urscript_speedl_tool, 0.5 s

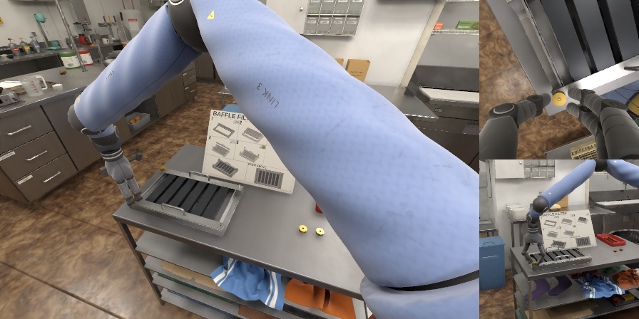R -411 569 562, 0 100 0, 69 0 -72, 29, tips 0 -27 176, 15 25 178, -15 25 178. Head -9 35. Camera 633, 0 58 81, 100 0 0

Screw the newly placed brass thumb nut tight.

speedl(in_tool([-0.001, -0.003, 0.002, 0.00, 0.00, 0.08]), a=5)
rq_move(228)
set_thumb([0.000, -0.001, 0.000])
set_index([0.000, -0.007, 0.000])
set_middle([0.000, -0.007, 0.000])
set_head([0.00, 0.00])
